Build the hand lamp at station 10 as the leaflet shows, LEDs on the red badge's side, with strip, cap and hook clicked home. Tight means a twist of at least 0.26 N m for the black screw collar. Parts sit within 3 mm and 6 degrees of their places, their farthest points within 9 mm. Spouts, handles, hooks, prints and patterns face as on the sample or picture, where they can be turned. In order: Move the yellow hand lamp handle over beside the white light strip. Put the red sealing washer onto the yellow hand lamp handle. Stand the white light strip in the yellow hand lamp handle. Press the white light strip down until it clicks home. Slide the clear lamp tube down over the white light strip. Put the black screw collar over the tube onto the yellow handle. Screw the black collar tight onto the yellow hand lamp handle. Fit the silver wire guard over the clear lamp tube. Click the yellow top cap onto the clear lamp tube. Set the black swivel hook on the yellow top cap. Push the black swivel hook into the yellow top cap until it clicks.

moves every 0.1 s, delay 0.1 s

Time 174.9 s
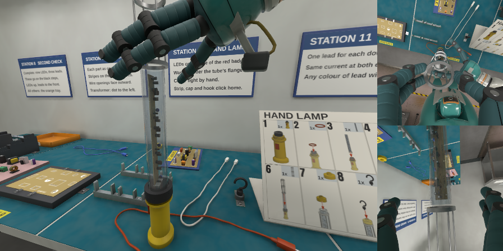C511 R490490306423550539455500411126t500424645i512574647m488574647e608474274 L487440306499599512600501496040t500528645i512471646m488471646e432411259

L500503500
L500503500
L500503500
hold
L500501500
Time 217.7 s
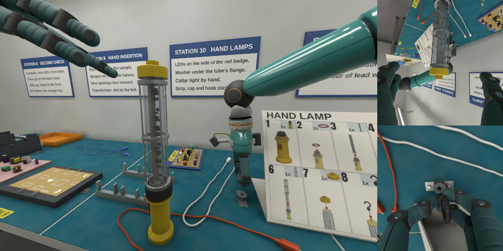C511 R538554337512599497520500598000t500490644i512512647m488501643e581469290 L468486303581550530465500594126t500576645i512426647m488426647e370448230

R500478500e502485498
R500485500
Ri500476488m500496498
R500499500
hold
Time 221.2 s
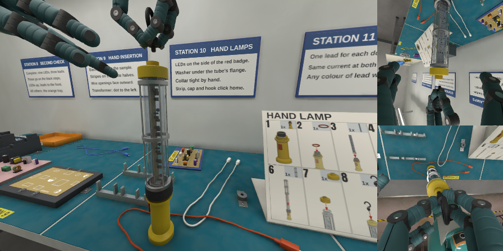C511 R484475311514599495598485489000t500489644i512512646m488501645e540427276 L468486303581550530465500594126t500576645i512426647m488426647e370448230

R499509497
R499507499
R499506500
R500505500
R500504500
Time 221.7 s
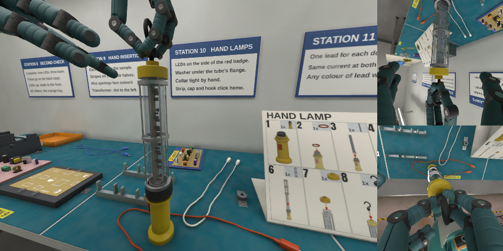C511 R483479310514599495599486490000t500489644i512512646m488501645e541428277 L468486303581550530465500594126t500576645i512426647m488426647e370448230

R500503500
R500502500
hold
Ri500473484m500501501
hold
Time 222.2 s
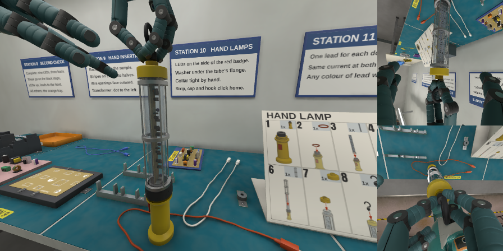C511 R483480310514599494598486490000t500489644i512512646m488501645e541429277 L468486303581550530465500594126t500576645i512426647m488426647e370448230

Rt500501498i500494496m500499500
Rt500483499i500511498m500499500
Rt500486498i500510498
Rt500485498i500510498m500502501
Rt500494501i500512500
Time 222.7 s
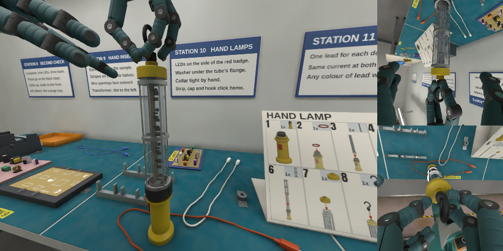C511 R483480310514599494598486490016t500476643i512520644m488500645e541429277 L468486303581550530465500594126t500576645i512426647m488426647e370448230

Rt500500502i500506502m500501500
Rt500504502i500502502
Ri500498502
hold
hold
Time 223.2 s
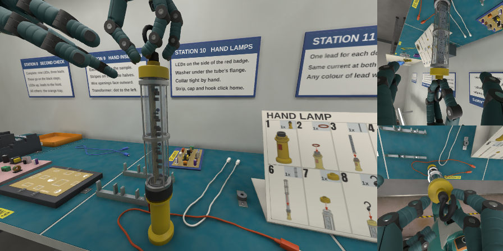C511 R483480310514599495598486490020t500476644i512525646m488501645e541429277 L468486303581550530465500594126t500576645i512426647m488426647e370448230

hold
Rt500498501m500517502
Rt500490501i500508500m500532502
Rt500482501i500517500m500538501
Rt500483500m500528500
Rt500489500
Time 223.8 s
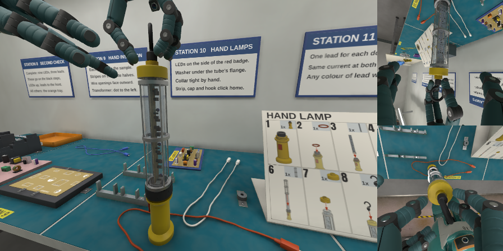C511 R483480310514599495598486490044t500468645i512531647m488526647e541429277 L468486303581550530465500594126t500576645i512426647m488426647e370448230

hold
hold
hold
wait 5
R501496499501500502500t500509500i500492500m500492500
R502491499503500504500t500512500i500488500m500488500e511489496
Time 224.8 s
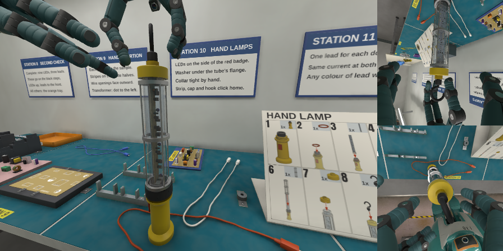C511 R483480310514599495598486490067t500457645i512541646m488541646e541429277 L468486303581550530465500594126t500576645i512426647m488426647e370448230

R503488499503500504500t500512500i500488500m500488500
R503488499503500504500t500512500i500488500m500488500
R502488500503500505500t500512500i500488500m500488500
R502488500503501505500t500503500i500497500m500498500
R503489500503501504500t500514496i500489497m500489497
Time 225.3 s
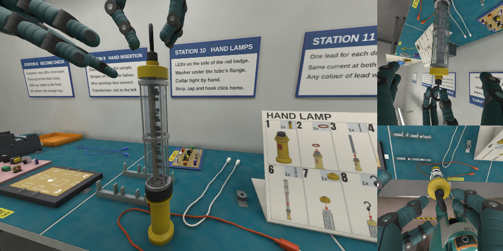C511 R484475310506600500599494490034t500474645i512525647m488525647e548424276 L468486303581550530465500594126t500576645i512426647m488426647e370448230

R502490499503500503500t500502500i500498500m500498500
Rt500513496i500490498m500490498
R500498500500500501500t500498502i500500502m500500502
Rt500506498i500495499m500495499
Rt500495502i500502501m500502501
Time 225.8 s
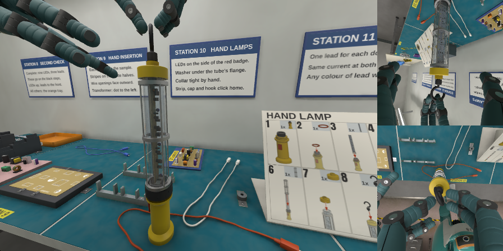C511 R485471310501600503599500489014t500485643i512517645m488517645e551421275 L468486303581550530465500594126t500576645i512426647m488426647e370448230

Rt500501501i500497500m500497500
Rt500501502i500497501m500497501
hold
Rt500504500i500496500m500496500
Rt500505500i500495500m500495500
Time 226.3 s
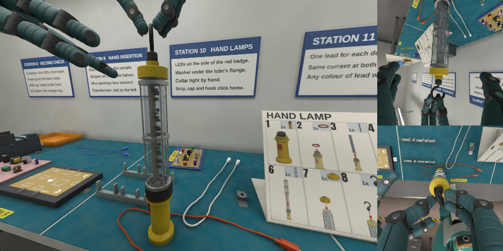C511 R485470310500600503599500489011t500485645i512514647m488514647e552421275 L468486303581550530465500594126t500576645i512426647m488426647e370448230

Rt500505500i500495500m500495500
Rt500504500i500495500m500495500
Rt500499500i500495500m500501500
Rt500502499i500499499m500498499
Rt500506497i500498498m500496498
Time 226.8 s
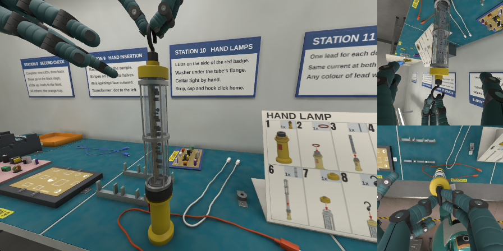C511 R485470310500600503599500489004t500488646i512508647m488511647e552421275 L468486303581550530465500594126t500576645i512426647m488426647e370448230

Rt500510496i500497498m500493498
Ri500495498m500493497
Ri500494498
hold
hold
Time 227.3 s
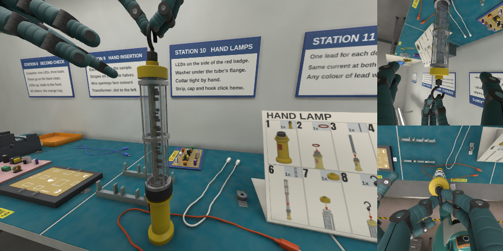C511 R485470310500600503599500489002t500490645i512509646m488510646e552421275 L468486303581550530465500594126t500576645i512426647m488426647e370448230

Rt500504499i500497499m500497499
Rt500501500i500501500m500500501
Rt500499500i500502500m500502500
Rt500497500i500503500m500503500
Rt500496499i500504499m500504499
Rt500492500i500508500m500508500
